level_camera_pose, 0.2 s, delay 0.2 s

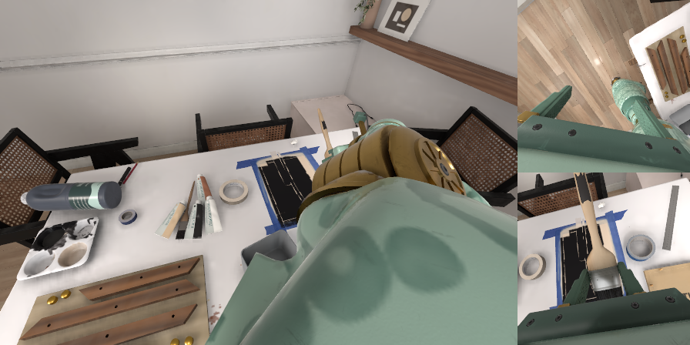R 231 433 477, -16 80 58, 96 0 27, 50. L -482 180 -313, 0 100 0, 47 0 88, 110. Base. Head -62 45. Camera 1363, 0 71 70, 100 0 0
R558608369484580558596500527050 L379545172500600500547500588110 B500500500 E500500

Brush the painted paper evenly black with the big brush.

R557608369484580558596499527040 B488495490
